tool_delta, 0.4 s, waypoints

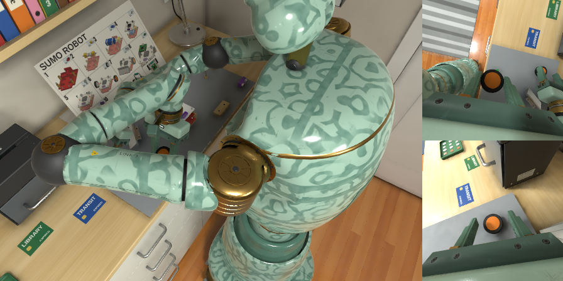R -339 843 539, -47 71 -52, -73 1 68, 66. L -125 721 464, -17 94 -30, -85 1 53, 47. Base. Camera 897, 0 82 58, 100 -1 0

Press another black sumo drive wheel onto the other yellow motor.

R498500500500500500500 L500500500500500500490 B500500500
